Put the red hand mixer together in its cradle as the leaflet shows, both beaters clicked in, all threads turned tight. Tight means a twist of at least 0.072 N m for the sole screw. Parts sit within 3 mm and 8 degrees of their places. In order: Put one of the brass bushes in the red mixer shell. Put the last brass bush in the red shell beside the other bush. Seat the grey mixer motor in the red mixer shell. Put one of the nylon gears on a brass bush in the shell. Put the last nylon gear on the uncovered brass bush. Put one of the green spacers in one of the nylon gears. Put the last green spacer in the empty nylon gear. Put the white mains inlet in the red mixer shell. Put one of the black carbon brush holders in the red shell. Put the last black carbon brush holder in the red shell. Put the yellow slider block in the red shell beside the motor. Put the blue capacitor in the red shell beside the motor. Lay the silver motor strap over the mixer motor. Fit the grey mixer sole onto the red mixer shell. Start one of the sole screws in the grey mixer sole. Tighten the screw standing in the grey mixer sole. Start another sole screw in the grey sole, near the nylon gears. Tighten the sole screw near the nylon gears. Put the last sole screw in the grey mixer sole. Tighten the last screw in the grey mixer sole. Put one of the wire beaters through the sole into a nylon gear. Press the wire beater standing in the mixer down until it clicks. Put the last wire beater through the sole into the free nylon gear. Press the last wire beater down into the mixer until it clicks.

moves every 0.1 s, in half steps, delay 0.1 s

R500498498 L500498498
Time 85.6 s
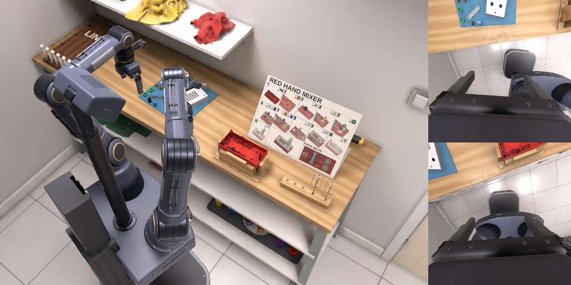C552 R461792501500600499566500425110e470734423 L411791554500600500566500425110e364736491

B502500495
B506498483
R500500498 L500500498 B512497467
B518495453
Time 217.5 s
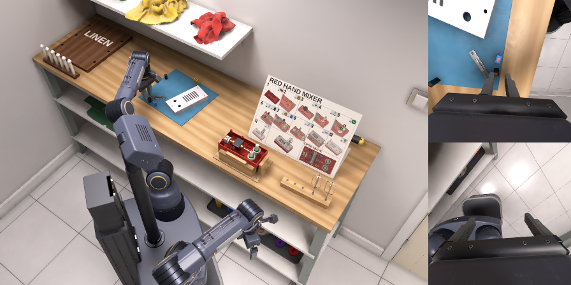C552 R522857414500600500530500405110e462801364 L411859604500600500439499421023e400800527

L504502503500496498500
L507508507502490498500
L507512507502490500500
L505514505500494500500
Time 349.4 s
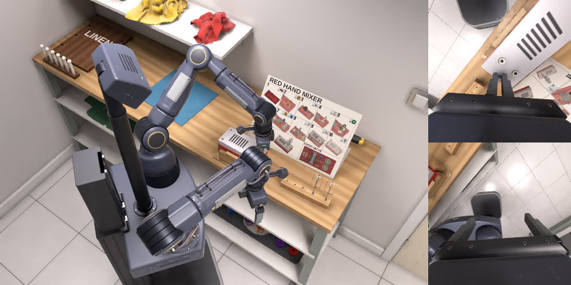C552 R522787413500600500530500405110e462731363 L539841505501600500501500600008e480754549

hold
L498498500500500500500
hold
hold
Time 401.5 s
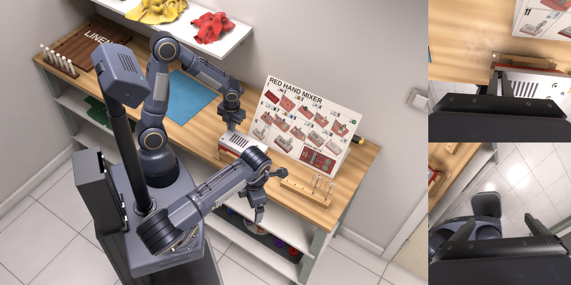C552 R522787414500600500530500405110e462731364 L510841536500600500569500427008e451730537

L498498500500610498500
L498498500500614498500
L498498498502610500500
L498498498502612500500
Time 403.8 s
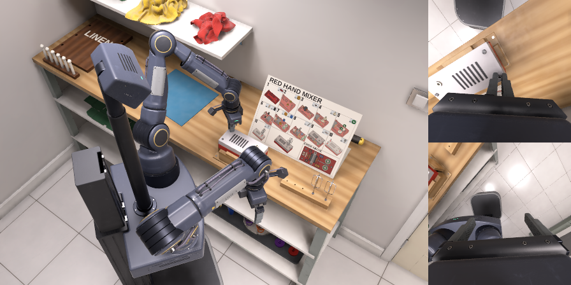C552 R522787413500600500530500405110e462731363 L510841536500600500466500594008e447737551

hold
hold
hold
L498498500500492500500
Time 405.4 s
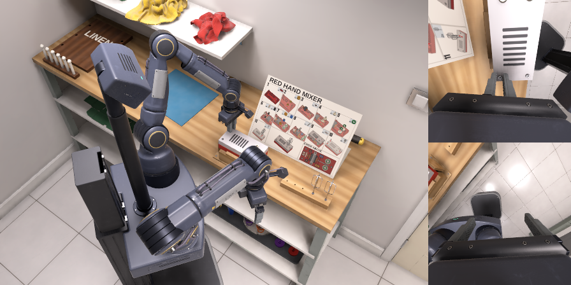C552 R522787413500600500530500405110e462731364 L510841536500600500447500415014e450732542

L498498500500388500500
L498500500500390500500
L498500500500388498500
L498498500500388498500
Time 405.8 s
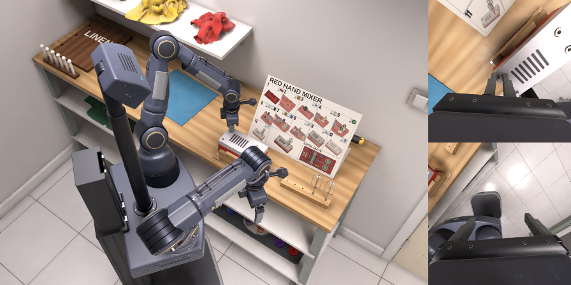C552 R522787414500600500530500405110e462731364 L510841536500600501528500404014e451731538

L498498500498386500500
L498498500498388500500
L498498500500388500500
L498498500500388500500
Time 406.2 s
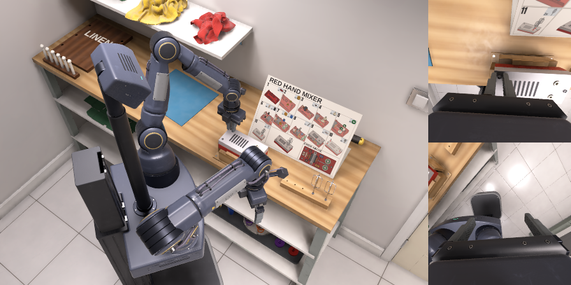C552 R522787414500600500530500405110e462731364 L510841536500600500591500458014e452729535

L498500500500390500500
L498500500500388500500
L498498500500390498500
L498498498500390498500e500496490
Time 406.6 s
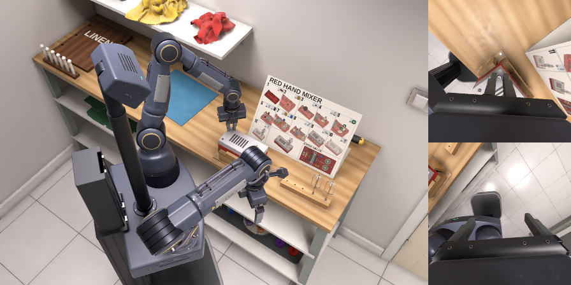C552 R522787413500600500530500405110e462731364 L510841536500600500596500529014e453728532

L496498499500388500500
L496500499500394500486
L498500500500434500500
L498498500500478500500
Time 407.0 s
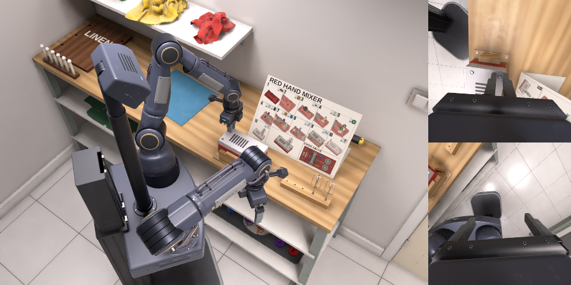C552 R522787413500600500530500405110e462731364 L510841535500600500548500588013e454728529

hold
hold
hold
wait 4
L498498502500546500500
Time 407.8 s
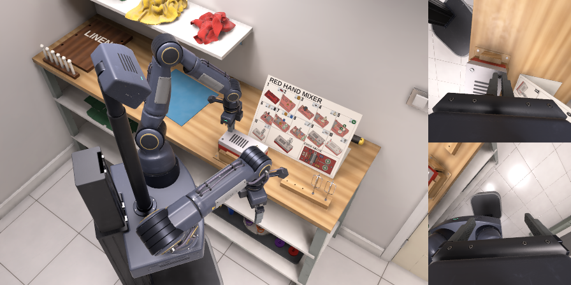C552 R522787413500600500530500405110e462731364 L510841535500600500544500590008e454727529

L498498502500594500500
L498498502500610500500
L498498500500610500500
L498498500500610500500
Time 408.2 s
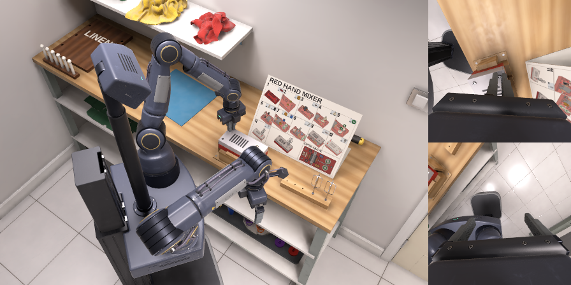C552 R522787413500600500530500405110e462731364 L510841536500600500594500534008e453728532

L498498500500610500500
L498498500500612500500
L498498500500610500500
L498498500500612500500
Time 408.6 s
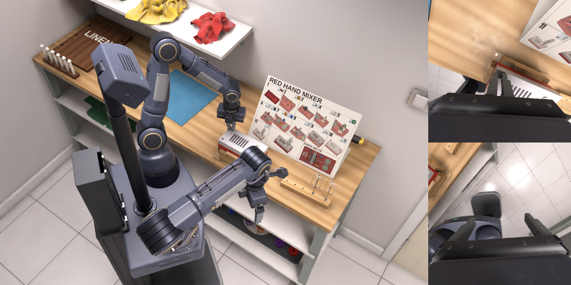C552 R522787414500600500530500405110e462731364 L510841536500600500588500453008e452729535

L498498500500612500500
L498496500500610500500
L498496500500612500500
L498496500500614500500
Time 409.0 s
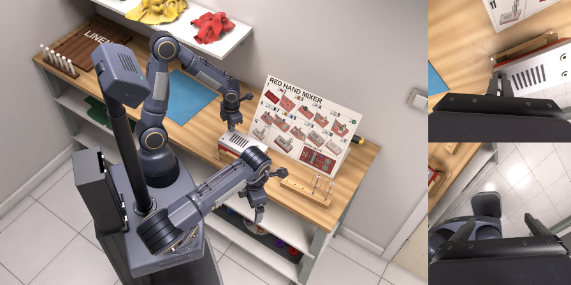C552 R522787414500600500530500405110e462731364 L510841536500600500524500403008e451731538

L498496500500612500500
L498496500500610500500
L498496500500610500500
L498496500500608500500e492508519
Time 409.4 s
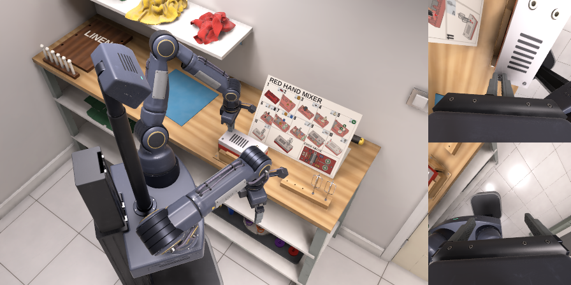C552 R522787414500600500530500405110e462731363 L510841536500600500443500418008e450732541

L498496498500610500500
L498498498500612498500
L498498500500610498500
L498496500500610500500
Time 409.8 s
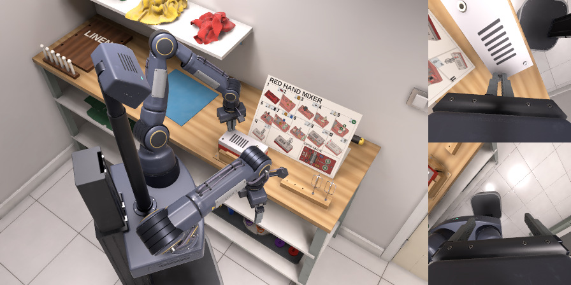C552 R522787414500600500530500405110e462731363 L510841536501600500401501487008e448734545

L498496500502612500500
L498496500502612500500
L496496499500610500500
L498496500500612500500
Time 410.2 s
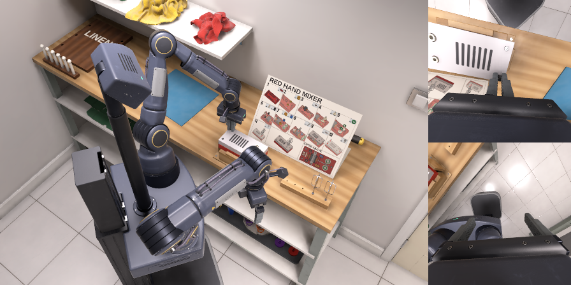C552 R522787414500600500530500405110e462731363 L510841536500600500424500565008e448736548

L498496500500604500500
L498496500500566500500e497510516
hold
hold
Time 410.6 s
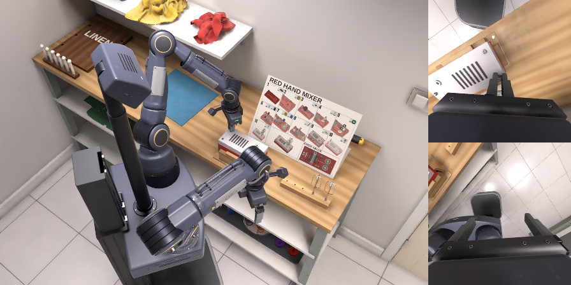C552 R522787414500600500530500405110e462731363 L510841536500600500465500594008e447738551

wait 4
L498494498
hold
hold
L498496500
L498496500500500500510
L498496500500500500506
hold
hold
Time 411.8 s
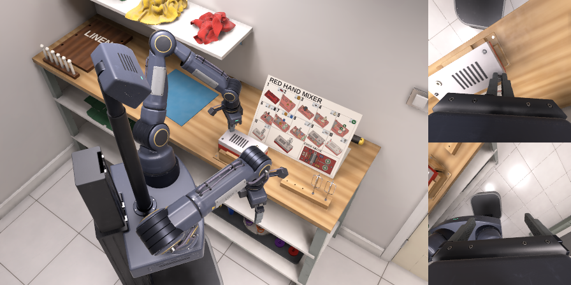C552 R522787414500600500530500405110e462731363 L510841536500600500465500594008e447738551

hold
hold
hold
hold
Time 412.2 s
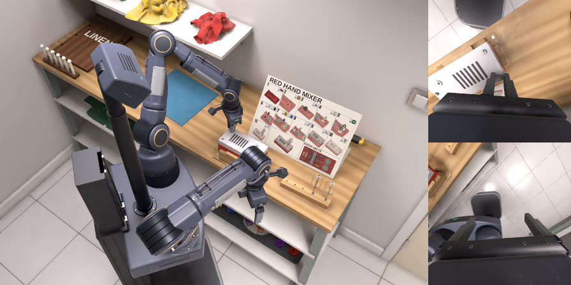C552 R522787414500600500530500405110e462731364 L510840536500600500465500594017e447738551

L496500499500492500500
L496500497500454500500
L498498498500412500500
L498498500500394498500
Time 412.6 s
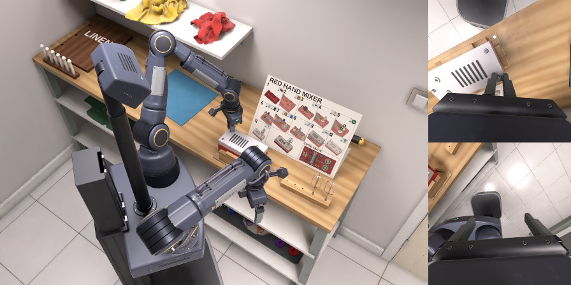C552 R522787414500600500530500405110e462731364 L510841536500600500451500587014e447737550

L498498500500390498500
L498498500500386500500
L498498500498390500500
L498498500500390500500
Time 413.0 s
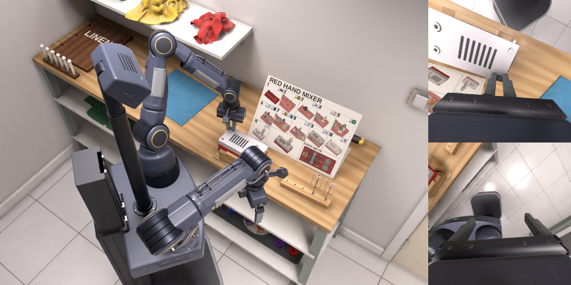C552 R522787414500600500530500405110e462731364 L510840536500600500401500514014e448734546

L498498498500388500500
L498500498500388500500
L498500500500390500500
L498498500500390500500
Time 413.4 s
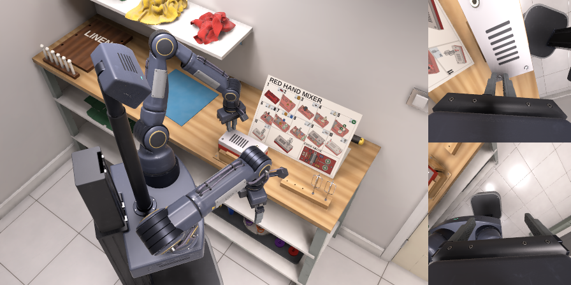C552 R522787413500600500530500405110e462731364 L510841535500600500424500435014e450732542

L498498500500390500500
L498498500500390500500
L498498500500390498500
L498498500500388498500e500496492
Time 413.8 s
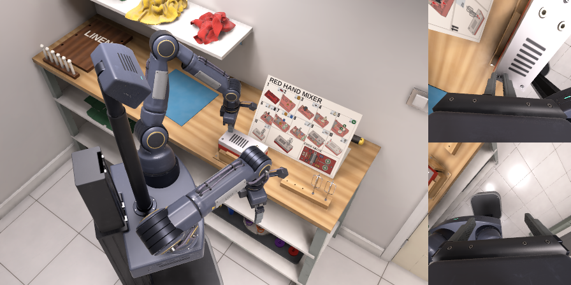C552 R522787414500600500530500405110e462731364 L510840535500600500496500400014e450731539

L498498500498388500500
L498500500498388500500
L498500500500390500500
L496498499500392500500
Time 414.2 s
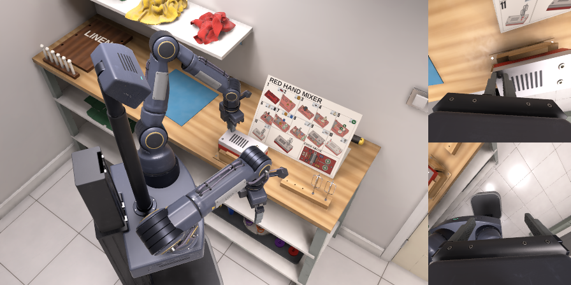C552 R522787414500600500530500405110e462731364 L510841536500600500572500431014e451730536

L498498500500388500500
L498498500500388500500
L498500500500390500500
L498498500500388498500
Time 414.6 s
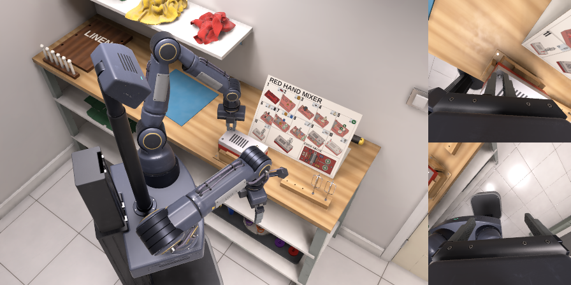C552 R522787413500600500530500405110e462731364 L510840536500600500600500508014e452728533

L498498500500390498500
L498498500500390500500
L498500500500396500486
L498500500500436500500
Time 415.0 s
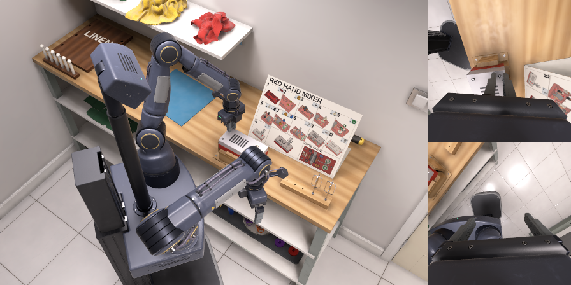C552 R522787413500600500530500405110e462731364 L510840536500600500561500579014e454727529

hold
hold
hold
hold
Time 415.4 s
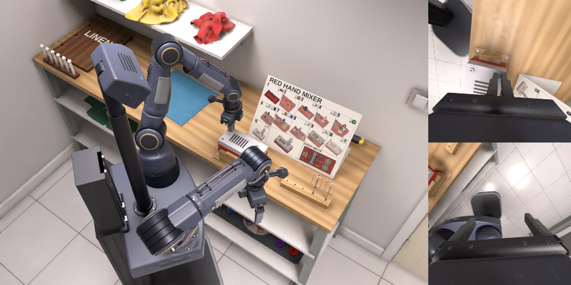C552 R522787413500600500530500405110e462731364 L510841536500600500545500589008e454727528

hold
hold
L498500500
L498502500
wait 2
L496502499500546500500
L496502499500592500500
L498502500500610500500
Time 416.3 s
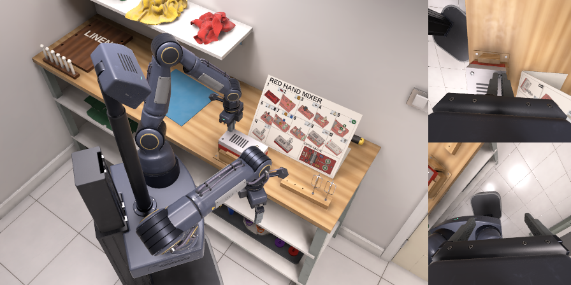C552 R522787413500600500530500405110e462731364 L510841535500600500572500570008e453728530

L498502500500614500500
L498502500500614500500
L498502500500614500500
L498502500500612500500e493508523
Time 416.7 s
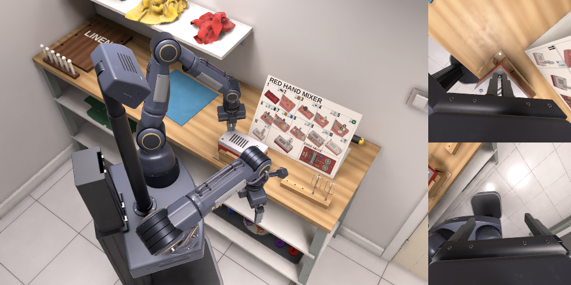C552 R522787413500600500530500405110e462731364 L510841535500600500600500493008e452729533

L498502500500614500500
L498502500500614500500
L498502500500606500500
L500502500500582500500
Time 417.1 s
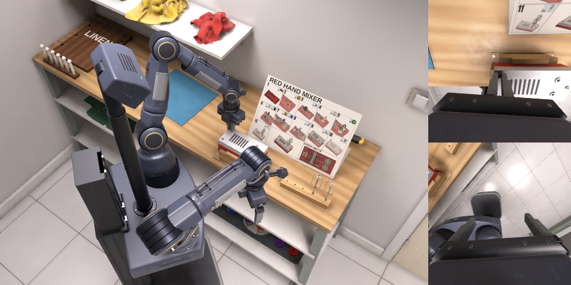C552 R522787413500600500530500405110e462731364 L510841535501600500562500422008e451730537

L500502500500554500500
L500502500500540500500
L500502500500538500500
L500502500500538500500
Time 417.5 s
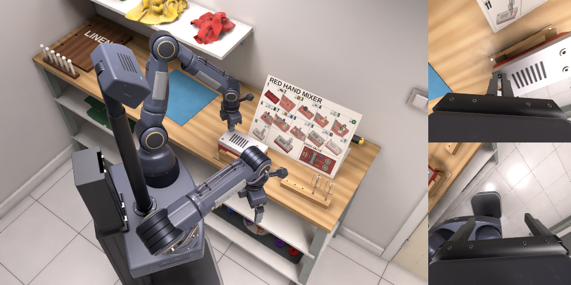C552 R522787413500600500530500405110e462731364 L510841536500600500531500405008e450731539

L500500500500542500500
L500500500500568498500
L500500500500596498500
L498500500500610500500
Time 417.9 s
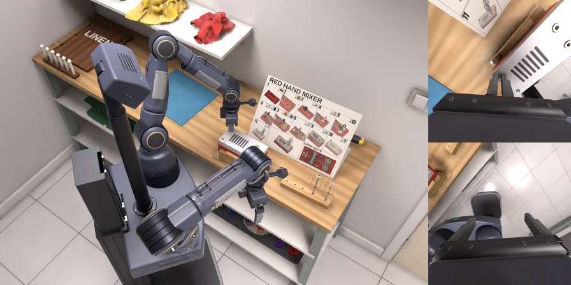C552 R522787413500600500530500405110e462731364 L510841536500600500481500402008e450731540

L498500498500610500500
L498500498500612500500
L498500498500606500500
L498500498500580498500
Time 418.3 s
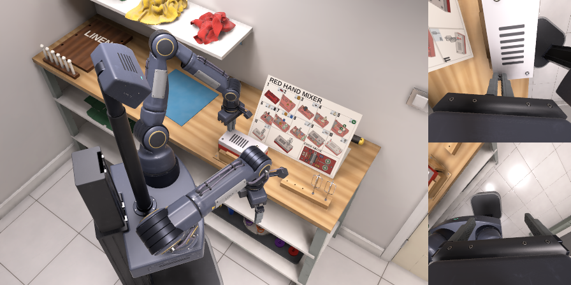C552 R522787414500600500530500405110e462731364 L510841536500600500415500447008e449733543

L498500498500554498500
L498500498500538500500
L498500498500536500500
L498500498500536500500
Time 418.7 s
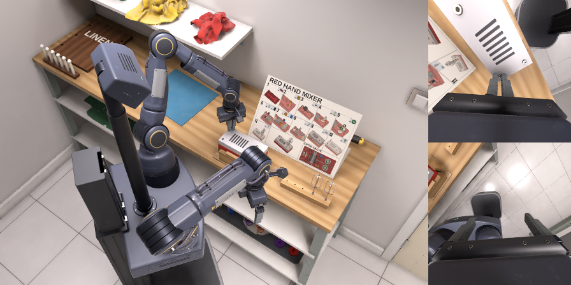C552 R522787414500600500530500405110e462731364 L510841536500600500402500480008e449734545

L498500498500542500500
L498500498500568500500
L498500500500596500500e496512520
L498500500500608500500
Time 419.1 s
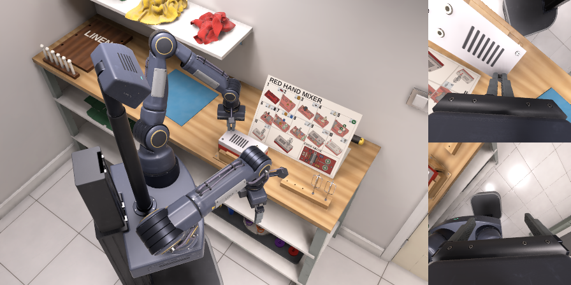C552 R522787414500600500530500405110e462731364 L510841536500600500405500530008e448735547

L498500500500612500500
L498500500500610500500
L496500499500602500500
L496500499500564500500
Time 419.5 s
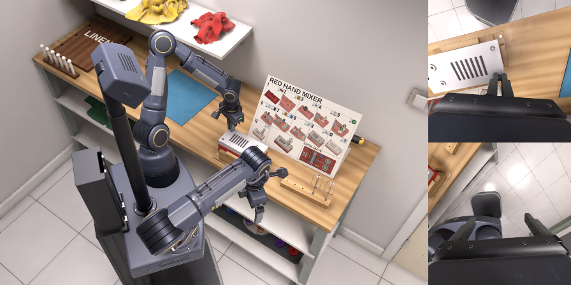C552 R522787413500600500530500405110e462731364 L510841536501600500457500590008e447737551

L496500499500522500500
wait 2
L498500500500498500510
L498500500500500500506
hold
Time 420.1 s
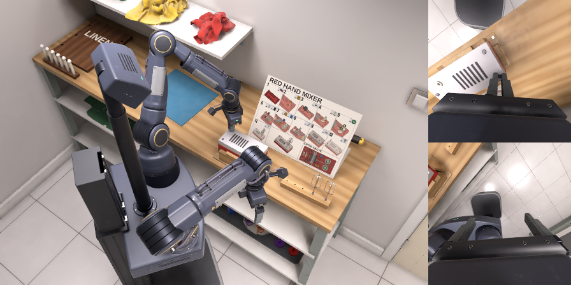C552 R522787413500600500530500405110e462731363 L510841536501600500466500594008e447738551

hold
hold
hold
L498498500500492500500
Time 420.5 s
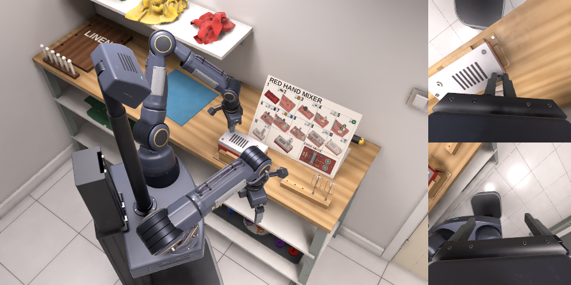C552 R522787414500600500530500405110e462731364 L510841536500600500466500594014e447738551

L498500500500452500500
L498500500500412500500
L498498498500394500500
L498498498500390500500
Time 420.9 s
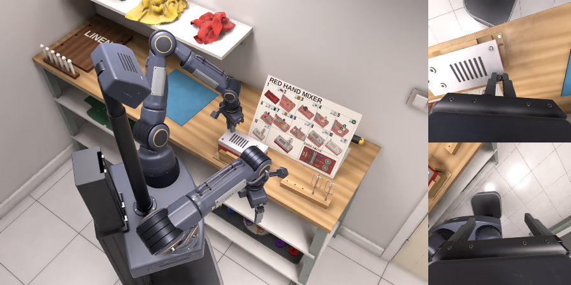C552 R522787414500600500530500405110e462731364 L510841536500600500429500570014e448736549

L498498500500388500500
L498498500500390500500
L498498500500390500500
L498500500500390500500
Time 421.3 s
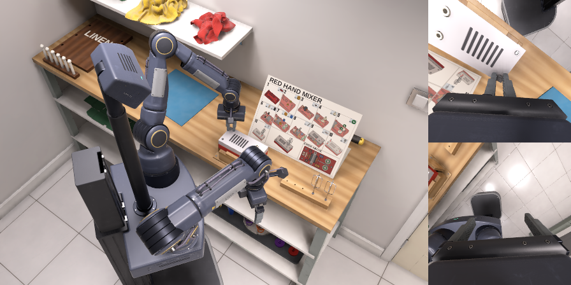C552 R522787414500600500530500405110e462731364 L510841536500600500400500493014e449734545

L498500500500390500500e502496490
L498498500500390500500
L498498500500388500500
L498498500500390500500
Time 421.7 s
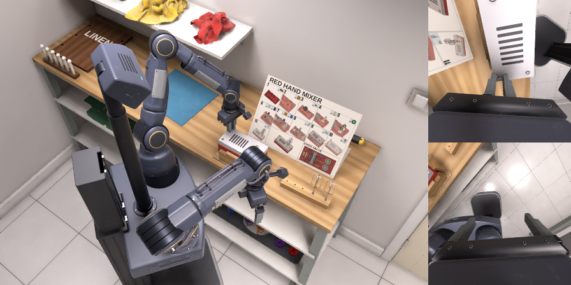C552 R522787414500600500530500405110e462731364 L510841536500600500438500421014e450732542

L496500499500388500500
L498498500500388500500
L498498498500390500500
L498498500500386500500
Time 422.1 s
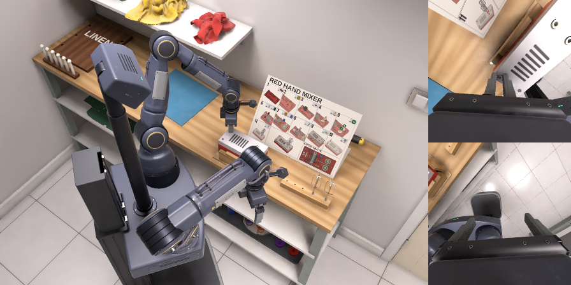C552 R522787414500600500530500405110e462731364 L510841536500600500517500402014e451731538

L498500500500388500500
L498500500500390498500
L498498500500390498500
L498498500500388500500
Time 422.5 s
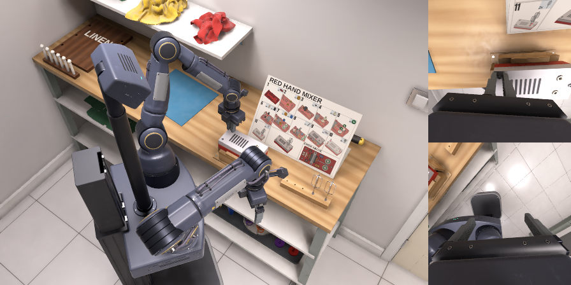C552 R522787414500600500530500405110e462731364 L510841536500600500586500448014e452729535

L498498500498390500500
L498500500500390500500
L496498499500388500500e504496491
L498498500500390498500
